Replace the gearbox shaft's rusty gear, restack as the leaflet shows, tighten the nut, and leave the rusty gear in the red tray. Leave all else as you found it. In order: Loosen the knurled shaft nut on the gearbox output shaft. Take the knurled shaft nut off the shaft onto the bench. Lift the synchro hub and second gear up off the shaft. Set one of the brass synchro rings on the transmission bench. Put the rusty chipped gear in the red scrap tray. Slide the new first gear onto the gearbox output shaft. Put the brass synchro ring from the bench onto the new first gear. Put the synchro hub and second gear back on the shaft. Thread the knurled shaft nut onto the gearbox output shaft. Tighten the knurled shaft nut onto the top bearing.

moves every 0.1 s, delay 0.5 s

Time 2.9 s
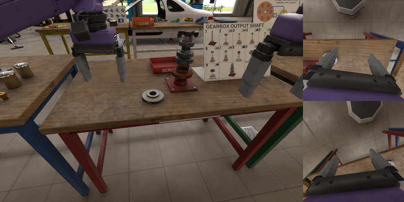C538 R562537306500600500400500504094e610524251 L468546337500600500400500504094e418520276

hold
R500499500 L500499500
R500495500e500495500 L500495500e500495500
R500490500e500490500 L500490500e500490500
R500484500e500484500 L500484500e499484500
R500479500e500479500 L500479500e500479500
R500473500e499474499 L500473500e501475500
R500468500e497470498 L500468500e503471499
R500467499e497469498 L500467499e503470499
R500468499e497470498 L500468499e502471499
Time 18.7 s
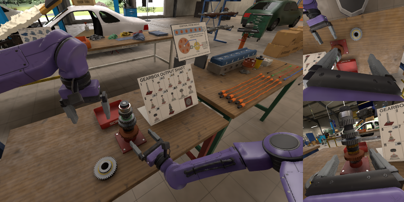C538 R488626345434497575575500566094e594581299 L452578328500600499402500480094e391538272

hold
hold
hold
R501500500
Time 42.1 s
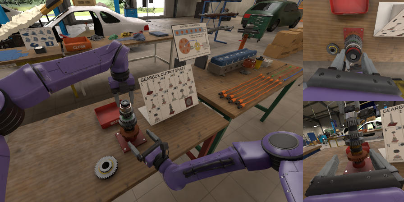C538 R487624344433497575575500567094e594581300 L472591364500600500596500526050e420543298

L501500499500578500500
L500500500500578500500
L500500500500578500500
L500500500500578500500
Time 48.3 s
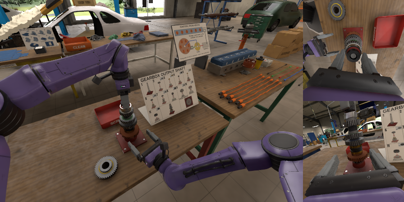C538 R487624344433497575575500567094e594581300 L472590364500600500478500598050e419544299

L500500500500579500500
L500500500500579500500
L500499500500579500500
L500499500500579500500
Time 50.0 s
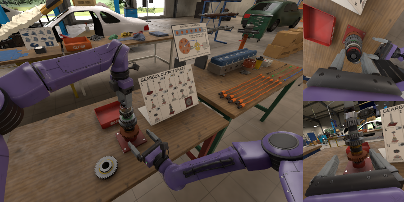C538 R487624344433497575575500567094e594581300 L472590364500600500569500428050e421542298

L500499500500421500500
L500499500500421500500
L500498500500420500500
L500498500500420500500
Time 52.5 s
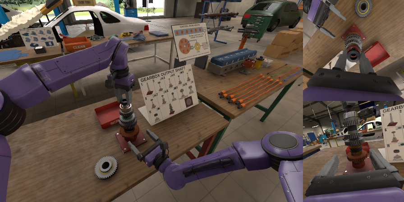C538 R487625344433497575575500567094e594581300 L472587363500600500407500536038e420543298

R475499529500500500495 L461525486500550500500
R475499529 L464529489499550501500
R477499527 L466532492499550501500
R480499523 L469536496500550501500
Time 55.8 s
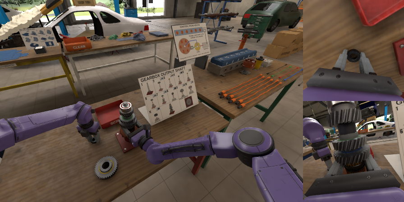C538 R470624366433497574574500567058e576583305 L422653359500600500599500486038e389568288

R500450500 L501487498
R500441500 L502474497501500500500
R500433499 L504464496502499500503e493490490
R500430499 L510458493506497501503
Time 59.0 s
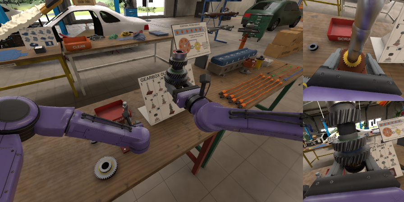C538 R525565369463498593593500537058e614545275 L472628364466554577592500540074e421554303

hold
hold
R499494497502500500500
hold
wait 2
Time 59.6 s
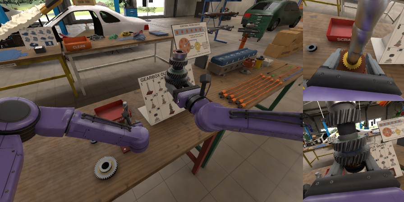C538 R525566369463498593593500537058e614545274 L471629366466553578592500540074e421555303

hold
R499492496 L499498497
R499491495 L499498496
hold
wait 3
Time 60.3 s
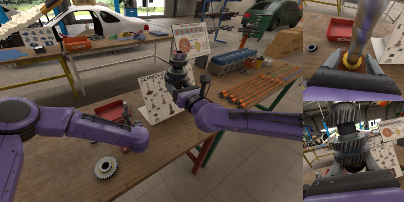C538 R525566369463498593593500537058e614545275 L471629365466553578592500540074e421555303

L500498497500500500460
L500498497500500500460
L500498497500500500460
L500498498501500500490
L500497498501500500490
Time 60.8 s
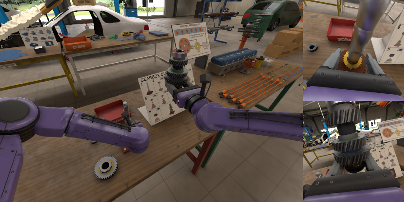C538 R525565369463498593593500537058e614545274 L471629365466553578592500540074e421555303

L499491498501500500490
L499482498
L499467497
L500453497
L500440497
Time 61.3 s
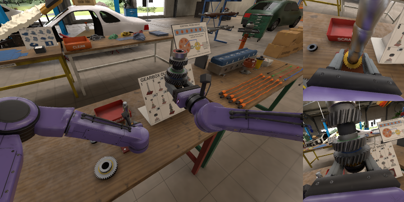C538 R525565369463498593593500537058e614545274 L471629365466553578592500540056e421555303

L500435497500500500500
R500494496 L500432497
L499432498
L499432498
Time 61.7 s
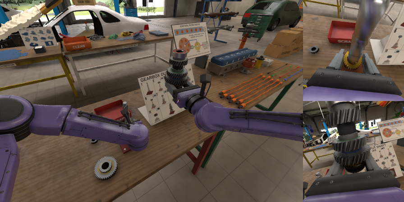C538 R525565369463498593593500537058e614545274 L471623365466553578592500540056e420553302

L499433498
L496437497
L491444498
L480459499501501500500
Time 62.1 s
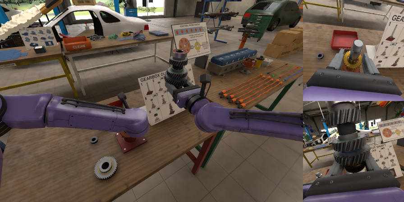C538 R525565369463498593593500537058e614545274 L471603365466553578592500540056e416544296

L468474501
L455494502500502500500
L446509504500502500500
L442524504500502500500
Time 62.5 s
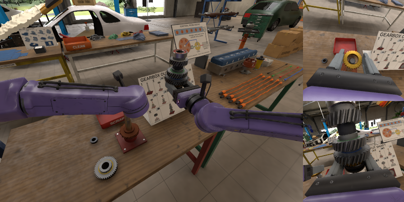C538 R525565369463498593593500537058e614545274 L470582365466553578592500540056e414536290

L443532504501502500500
L445540503501502500500
L447545502501502500500
L447548502500502500500
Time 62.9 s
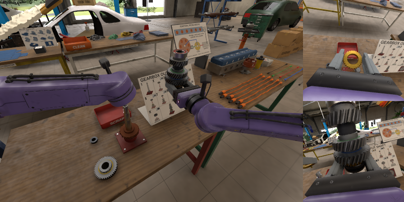C538 R525565368463497593593500537058e614545274 L460575366468553578592500538056e406535284

L447549502500502500500
L447549502500502500500
L448549503500502500500
L448548503501502500500
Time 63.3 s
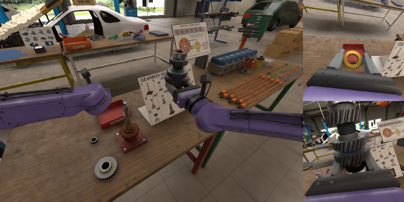C538 R525565368463498593593500537058e614545274 L442585369470553579593500536056e391544278

L448549503501502500500
L448549502500503500500
L448549502
L448548503500502500500
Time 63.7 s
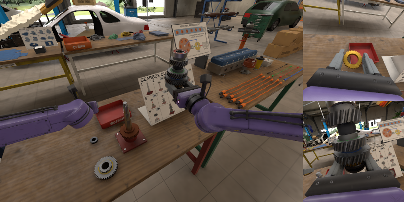C538 R525565368463498593593500537058e614545274 L425602370472553580594500534056e380557271

L449548503501502500500
L455546502501502500500
L462543501
L474537500
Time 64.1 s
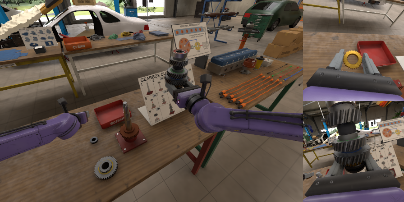C538 R525565368463498593593500537058e614545274 L408619372474553580595500531056e374568263

L484533499500501500500
L493527499
L497523498
L500516498
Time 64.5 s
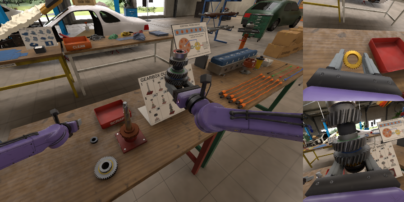C538 R525565368463498593593500537058e614545274 L392635374476553581596500529056e372574258

L500510498
L500504498
hold
hold
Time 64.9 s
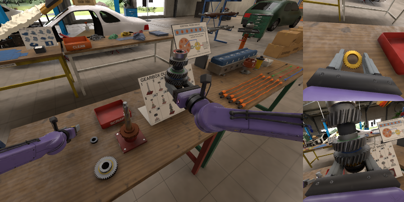C538 R525565368463498593593500537058e614545274 L386647374476553581596500528056e372575260

L500498498
hold
hold
L500498498501500500518
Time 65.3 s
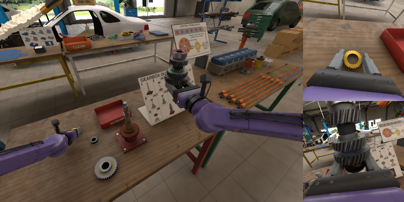C538 R525565368463498593593500537058e614545274 L386651374476553581596500528056e373576263

hold
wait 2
L500495497
L500490495
L502478492
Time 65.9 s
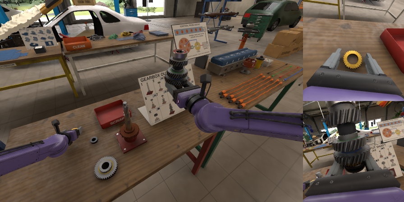C538 R525565369463498593593500537058e614545274 L386651374476553581596500528074e373576263

L505465487
L512457483
L522456480500499500500
L536462477500498500500
L551471475501498500500
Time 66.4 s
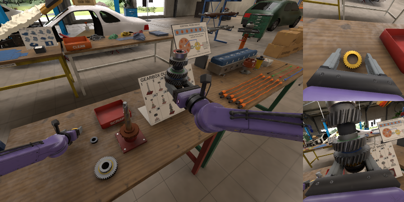C538 R525565368463498593593500537058e614545274 L387650374476553581596500528074e373576262

L563478473501497500500
L571483473501497501500
L574484472501496501500e515479543
L576486472501496500500
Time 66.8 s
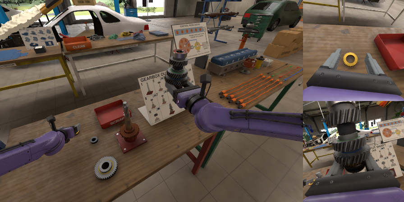C538 R525565369463498593593500537058e614545274 L390638370476553581596500528074e370577254

L576487471501496500500
L576487471501497500500
L575487473501497500500
L573488475501497500500
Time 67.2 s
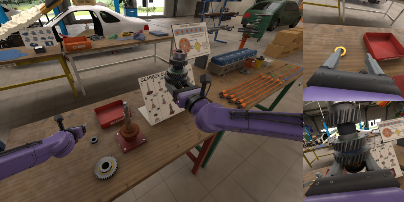C538 R525565369463498593593500537058e614545274 L408630362474552581595500531074e371574256

L570489480
L567489485500498500500
L562490491499498499500
L558492496
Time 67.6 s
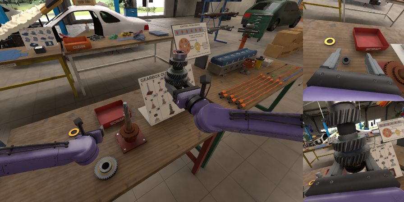C538 R525565369463498593593500537058e614545274 L432626354470551580594500535074e379566274

L550495502498499499500
L540499507
L526504514
L511510520500500499500
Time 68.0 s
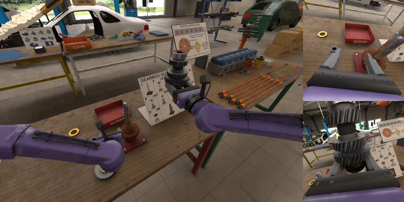C538 R525565369463498593593500537058e614545274 L455623348467551580593500538074e398558292

L499515525
L491518528
L488517526
L488515523
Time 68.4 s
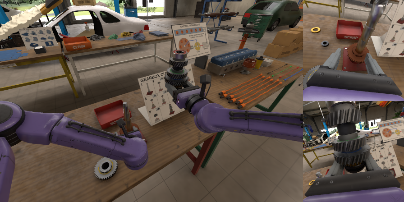C538 R525565369463498593593500537058e614545274 L472621349466553578592500539074e415556302

L491511517
L493508512
L496504506
hold
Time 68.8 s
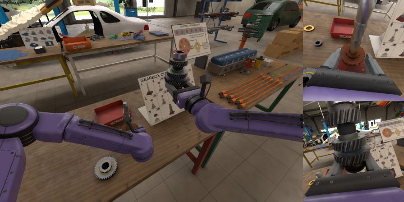C538 R525565368463498593593500537058e614545274 L475626357466553578592500540074e418561304

hold
hold
L499498498500500500460
L499498498500500500460
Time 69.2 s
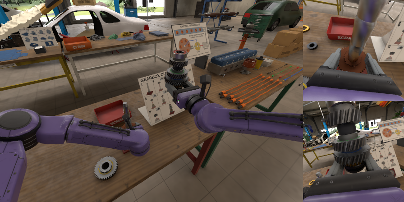C538 R525565368463498593593500537058e614545274 L472631364466553578592500540074e416565304

L500498498500500500460
L500498498500500500490
L500497498500500500490
L500492498500500500490
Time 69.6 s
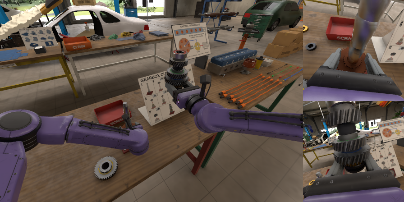C538 R525565369463498593593500537058e614545274 L471631365467553578592500540074e416566304

L500484498
L500467498
L500451497
L500438497
L500434497
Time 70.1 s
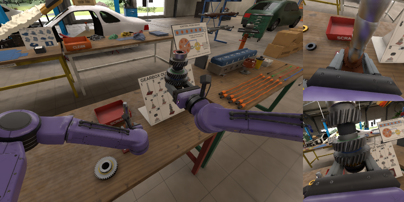C538 R525565368463498593593500537058e614545274 L471631365467553578592500539055e416566304

L500429497
L500429497
L500428497
L500430496
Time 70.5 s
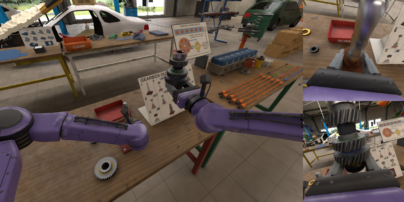C538 R525565368463498593593500537058e614545274 L471623365467554577592500539055e414562302

L500430496
L500432497
L497437501
L493447506501501500500
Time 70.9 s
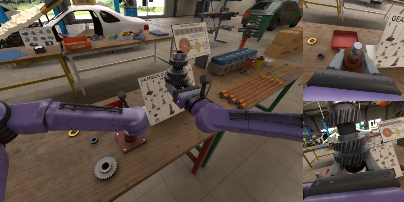C538 R525566368463498593593500537058e614545274 L471602365467555577592500540055e412553298

L484462516500503500500
L477478527499504500500
L469494537499505500500
L464508543498506499500
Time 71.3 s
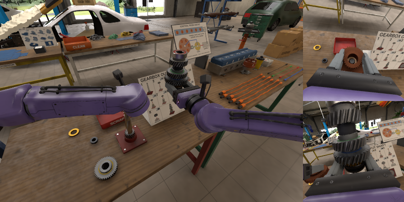C538 R525566368463498593593500537058e614545274 L471581365467554577592500540055e411544294

L464520543497507499500
L466530540496508499500
L470539535496509499500
L473546531496509499500
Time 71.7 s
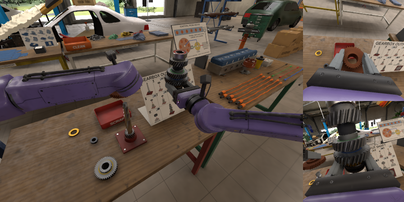C538 R525565368463498593593500537058e614545274 L466570372469556577593501537055e408542291

L476551528496509499500
L477554527495509499500
L477555526495509499500e495533505
L478555526495510499500
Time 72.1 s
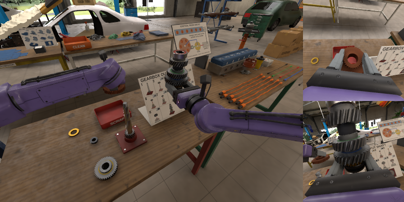C538 R525566368463498593593500537058e614545274 L455578387476559577596501529055e403550292

L478554525496509499500
L479550523496509499500
L482544520497508500500
L486535516497507500500
